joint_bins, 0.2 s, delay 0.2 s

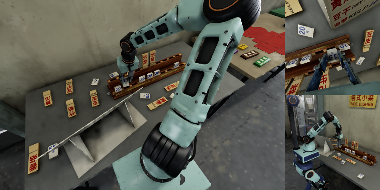R joints 65 42 68 118 -53 41 -147, 503 -66 913, 23 8 -97, 0 100 8, 40. Torso joints 332. Base. Camera -15 99 1460, 53 -29 -80, -48 -88 0

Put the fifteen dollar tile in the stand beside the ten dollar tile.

125 130 123 128 125 125 130 55 128 128 128 128
